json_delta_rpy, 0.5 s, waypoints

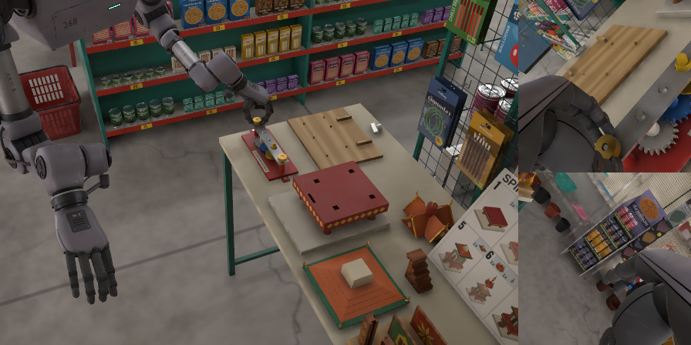R 516 -363 267, 18 -28 -94, 96 -16 23, 96, tips 15 -12 123, 26 105 124, 5 106 125, -16 106 122, -40 102 103. L 231 414 71, 0 0 -100, -68 -73 0, 24, tips 15 -27 124, 22 -67 125, 5 -66 125, -11 -40 66, -27 -38 59. Base. Camera 1129 -597 1065, -49 56 -67, 75 67 1

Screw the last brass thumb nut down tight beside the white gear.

{"right": {"position": {"x": 0.0, "y": 0.0, "z": -0.3}, "rotation": {"roll": 0.5, "pitch": 0.1, "yaw": -0.1}}, "left": {"position": {"x": -0.4, "y": 0.7, "z": 0.0}, "rotation": {"roll": 0.1, "pitch": 0.1, "yaw": -23.6}, "grip": 0.07, "thumb": {"thumb_x": 0.9, "thumb_y": -14.1, "thumb_z": -3.6}, "index": {"index_x": -0.2, "index_y": 6.2, "index_z": -0.7}, "middle": {"middle_x": 0.0, "middle_y": 7.4, "middle_z": -1.6}, "ring": {"ring_x": 0.0, "ring_y": 0.0, "ring_z": -1.5}, "little": {"little_x": -0.1, "little_y": 0.0, "little_z": -1.0}}, "base": {"forward": 0.1, "left": 0.0, "turn_left": 0.0}}
